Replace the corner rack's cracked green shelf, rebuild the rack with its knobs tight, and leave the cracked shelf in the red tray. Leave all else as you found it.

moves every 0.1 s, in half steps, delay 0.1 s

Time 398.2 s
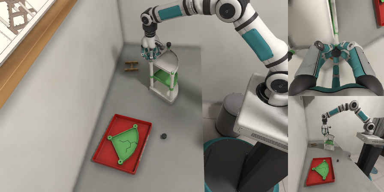C550 R495707497500600500407500536024t500480646i519493646m512517646r488516647l482494646e573605443

R502496499501604502500
R502496499500604500500
R500496500500604500500
R499496498501604502500i488506493m494490494l511503494
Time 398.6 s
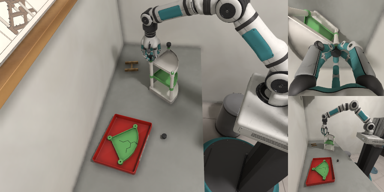C550 R496707497500600500459500591024t500480646i519493646m512517646r488516647l482494646e573605443

R500496500501604502500
R500496500500604500500
R500496500500604500500
R500496500501604502500
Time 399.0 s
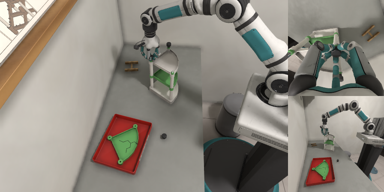C550 R495707497501600500535500594024t500480646i519494646m512517646r488516647l481494646e573605443

R500496500501604502500
R500496500501604502500
R500496500500604500500
R502496499500604500500
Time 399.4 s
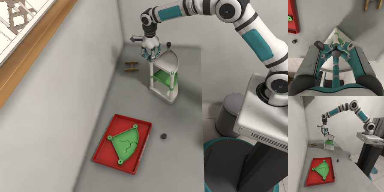C550 R495707497500600500591500542024t500480646i519494646m512517646r488516647l482494646e573605443

R503496501501584502500
R503496501501544502500
hold
hold
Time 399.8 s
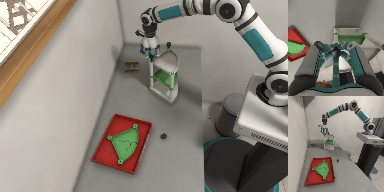C550 R495707497500600500599500487024t500480646i519494646m512517646r488516647l482494646e573605443

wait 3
R503494501
hold
hold
Rt500505497i493503496m497494497r504493496l506502497
Rt500501500i499500500m500499500r500499500l501500500
Rt500499500i501500500m500501500r500501500l499500500
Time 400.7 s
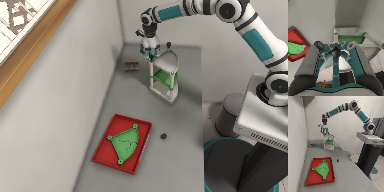C550 R495707497500600500599500485025t500480646i520494646m512517646r488516647l481494646e573605443

R503496501500492500500m500501500
R503496501500456500500t500499499i501500499m501501499r500500499l500500499
R503498501500418500500r500500499l499500499
R503498501500400500500t500496500i504499500m502503500r498503500l497499500
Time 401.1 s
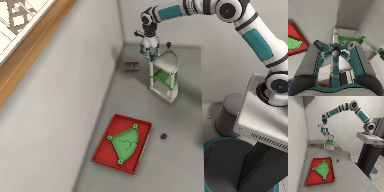C550 R495707497500600500600500499028t500479646i521494646m512518646r487518647l480493646e573605443

R503500501500396500500t500497500i503499500m502502500l496499499
R502500499500396500500r498503500l498499500
R504500498500396500500t500499500l498500500
R504498498500396500500i501499501l499500501
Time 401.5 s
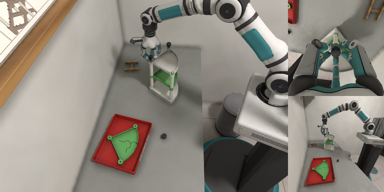C550 R495707497500600500573500568034t500475646i524493646m514520646r485520647l477492645e573605443

R503498501500396500500t500499501m501501501
R503498501500396500500
R503498501500396500500
R502498499500396500500
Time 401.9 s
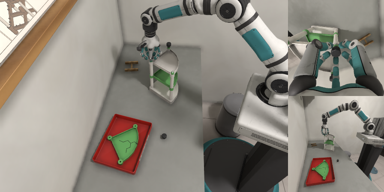C550 R495707497500600500504500600036t500474647i525492647m515521647r484521647l476492646e573605443

R502498499500398500500
R503498501500398500500
R503498501500396500500
R503498501500396500500
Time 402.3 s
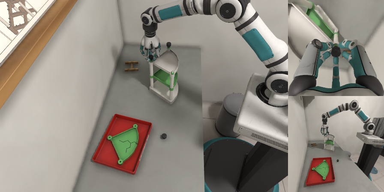C550 R495707497500600500426500567036t500474647i525492647m516521647r484521647l476492646e573605443

R502498499500396500500
R502498499500396500500l499500500
R502498499500396500500
R503498501500396500500
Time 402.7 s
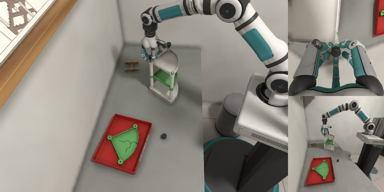C550 R495707497500600500400500495036t500474647i525492647m516521647r484521647l475492646e573605443

R503498501500396500500
R503498501500398500500
R502498499500398500500
R502498499500396500500
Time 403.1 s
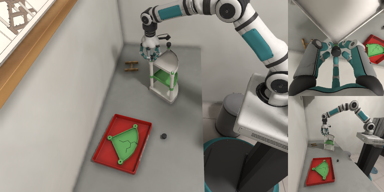C550 R495707497500600499432499427036t500474647i525492647m516521647r484521647l475492646e573605443

R504498500500396500500
R504498500500396500500
R503498501500396500500
R502498499500396500500
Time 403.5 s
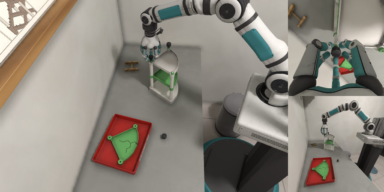C550 R495707497500600499503499400036t500474647i525492647m516521647r484521647l475492646e573605443

R502498499501416502500
R502498499501456502500
hold
R503498501
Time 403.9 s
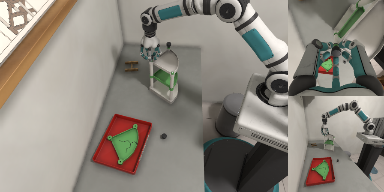C550 R495707497500600500550500413036t500474647i525492647m516521647r484521647l475492646e573605443

hold
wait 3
R502500499
hold
hold
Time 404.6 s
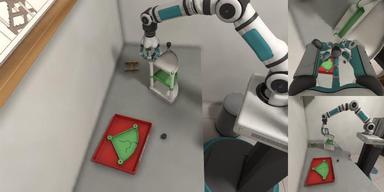C550 R495707497500600500550500413036t500474647i525492647m516521647r484521647l475492646e573605443

hold
Rt500504500i497501500m498497500r502497500l503500500
Rt500506500i495502500m497496500r503496500l505501500
R503498501500502500500i495502500m497495500r503496500
R503498501500510500500t500505500i494502500m497495500r504495500l505502500
R504498500500544500500t500501500m497496500l505502500
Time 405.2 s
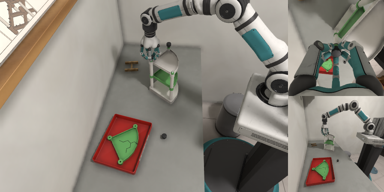C550 R495707497500600500549500413028t500479647i521493647m513518647r487518647l478493647e573605443

R504498498500582500500t500503499i496501498m497496498r503497498l503501499
R502500499500600500500t500507496i491504495m494493495r505492495l507502496
R502500499500602500500t500511494i487506492m491489492r508489492l512503493
R502498499500604500500t500511494i487506492r508489492
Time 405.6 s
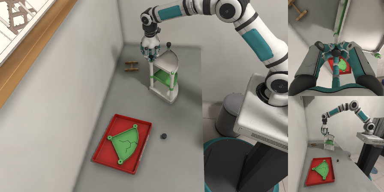C550 R495707497500600500510500400026t500479648i520493648m513516648r488517647l480494647e573605443

R502498499500604500500
R502498499500604500500
R502496499501604502500
R502496499501604502500
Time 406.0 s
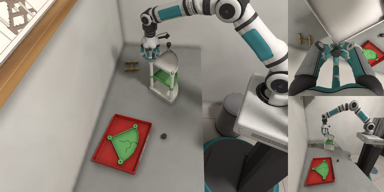C550 R495707497501600500430500429024t500480647i519493646m512516647r488516646l481494646e573605443

R502498499500604500500
R502498499498604501500
R502496499500604500500
R502496499500604500500
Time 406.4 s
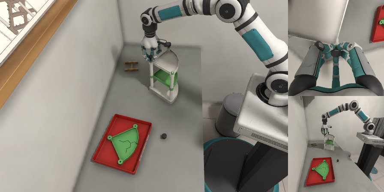C550 R495707497500600500400500499024t500480647i519494646m512516647r488516646l481494646e573605443

R502498499501604502500
R502498499501604502500
R502496499500604500500
R503496501500604500500
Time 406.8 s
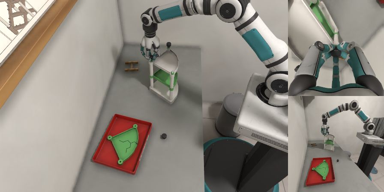C550 R495707497500600500428500569024t500481646i519494646m512516647r488516646l481494646e573605443

R503498501501604502500
R503498501501604502500
R503496501500604500500
R503498501500604500500m492489493r507488493l511503494
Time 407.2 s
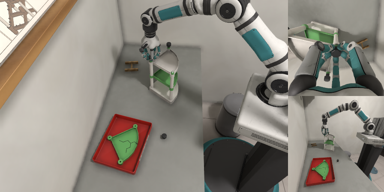C550 R495707497500600501497499600024t500481646i519494646m512516647r488516646l481494646e573605443

R503498501500604500500
R503498501501604502500
R503498501501604502500
R502498499500602500500
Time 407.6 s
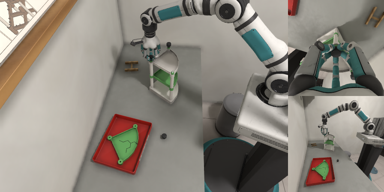C550 R495707497500600500561500579024t500481646i519494646m512516647r488516646l481494646e573605443

R502498499500604500500
R502498499500604500500
R503498501500584500500
R503498501500544500500
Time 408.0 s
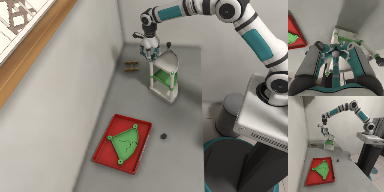C550 R495707497500600500600500504024t500481646i519494646m512516647r488516646l481494646e573605443

hold
Rt500507497i493503496m495492495r506492495l507502496
hold
Rt500504498i496502498m497495497r503495497l504501498
Rt500501500i499500500m499499500r500499500l501500500
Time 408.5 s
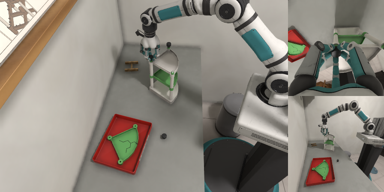C550 R495707497500600500599500485026t500480647i519494647m512517647r487517647l480494646e572606443

Rt500499500i500499500m500500501r499500500l500500501
R504498498500498500500m500501500l499500500
R504498498500478500500t500499499i501500499m500500499r500500499
R502498499500440500500m501501499r500501499l499500499
R502498499500410500500t500496500i504499500m503504500r498504500l496499500
R503498501500398500500t500495500i505498500m504504500l495499500
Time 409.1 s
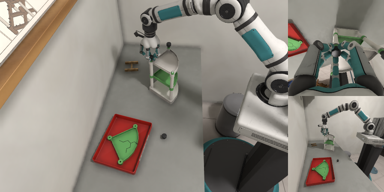C550 R495707497501600500600499506028t500478646i521493646m512518647r486517646l479493646e573605443

R503498501500396500500t500496500i504499500m502503500l497499500
R503498501498396501500m501501500l499499500
R502498499498396501500
R503498501500396500500
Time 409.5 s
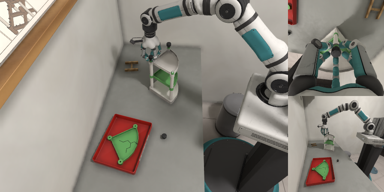C550 R495707497500600500567500574037t500474646i525492646m515522647r484521647l475492646e573605443

R503498501500396500500
R502498499500398500500
R502498499500398500500
R503498501500396500500
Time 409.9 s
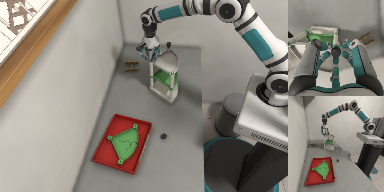C550 R495707497500600500497500600037t500474646i525492646m515522647r484521647l476492646e573605443

R503498501500396500500
R503498501500396500500
R502498499500396500500
R502498499500398500500
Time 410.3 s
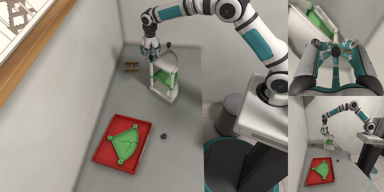C550 R495707497500600500427500569037t500474646i525492646m515522647r484521647l476492646e573605443

R503498501500398500500
R503498501500396500500
R503498501500396500500
R502498499500396500500
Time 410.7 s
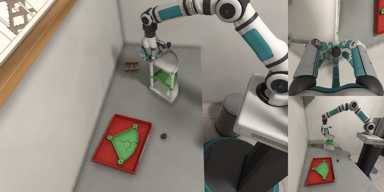C550 R495707497500600500400500498037t500474646i525492646m515522647r484521647l476492646e573605443

R502498499500398500500
R504498498500398500500
R504498500500396500500
R503498501500396500500
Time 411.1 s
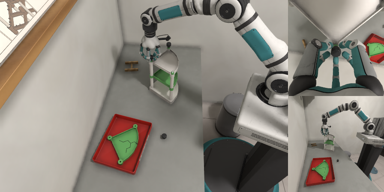C550 R495707497500600500430500429037t500474646i525492646m515522647r484521647l476492646e573605443

R503498501500396500500
R502498499500406500500
R502498499500444500500
hold
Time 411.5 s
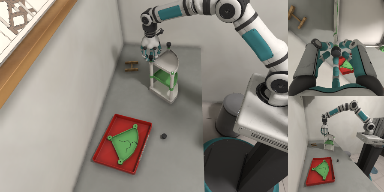C550 R495707497500600500498500400037t500474646i525492646m515522647r484521647l476492646e573605443

hold
Ri500499500m500499500r501500500l499500500
Rt500503500i497500500m498497500r503497500l502501500
R503498501t500507500i494502500m496494500r505494500l506502500
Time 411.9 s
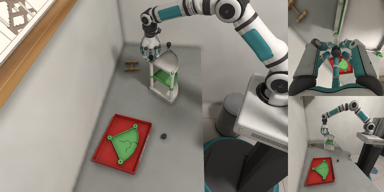C550 R495707497500600500506500400037t500474646i525492646m515521647r485521647l475492646e573605443

Rt500510500i491503500m497496500r503496500l509503500
R503498501500508500500t500505500i496502500m497495500r503495500l504501500
R503498501500544500500t500499500i501500500m499499500r500499500l502501500
R504500498500582500500t500506496i492503495m494492495r506491495l508502496
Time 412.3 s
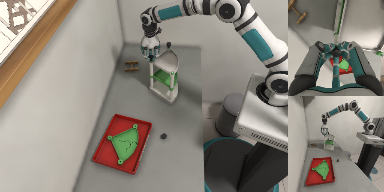C550 R495707497500600500503500400027t500480648i520493647m513518647r488518647l480494647e573605443

R504500498500600500500t500513493i483505491m489485490r511485490l516505491
R503498501500602500500t500518490i478507486m486481485r514480485l522507486
R503498501500602500500t500517491i479507488m486482487r513481486l521506487
R502498499500604500500m486483487
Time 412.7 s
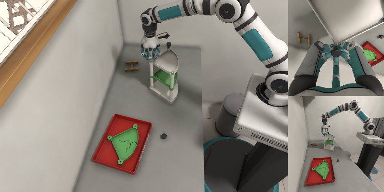C550 R495707497500600500440500420023t500480646i519493646m512516646r489516647l481495646e573605443

R502496499500604500500
R502496499500602500500l521505487
R502498499500602500500
R502496499501604502500
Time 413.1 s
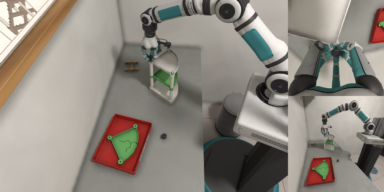C550 R495707497500600500401500485023t500480646i519493646m512516646r489516646l482494646e573605443

R502496499501604502500
R502496499500602500500
R502496499500602500500
R502496499500604500500
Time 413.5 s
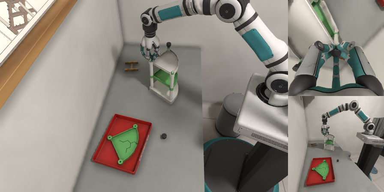C550 R495707497500600500424500566023t500480646i519493646m512516646r489516646l482494646e573605443

R502496499501604502500i480508488l521504487
R502496499501602502500
R502496499500602500500
R502496499500604500500
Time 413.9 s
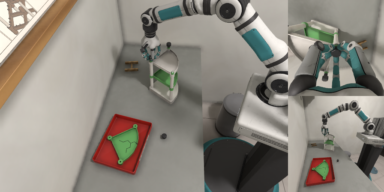C550 R495707497500600500491500600023t500480646i519494646m512516646r489516646l482494646e573605443

R502496499500592500500
R502496499501574502500r511480486l521503487
R502496499501564502500
R502496499500562500500
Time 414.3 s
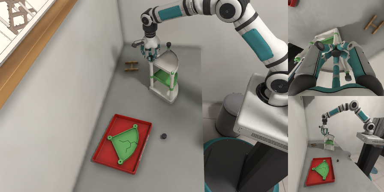C550 R496707497500600500552500585023t500481646i519493646m512515646r489516646l482495646e573605443

R500496500500562500500
R500496500500562500500m484484488r510480487l521502488
R502496499500560500500
R503496501500560500500
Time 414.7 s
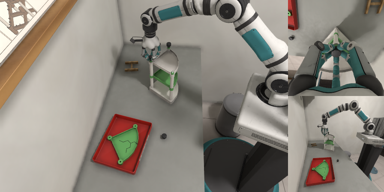C550 R495707497500600500585500553023t500481646i519493646m513515646r490516646l482495646e573605443

R501496502500550500500i481509488m484485487l522501488
R501496502500536500500
R502496499500526500500i481511488m483485487r509479486l522499487
R502496499500522500500
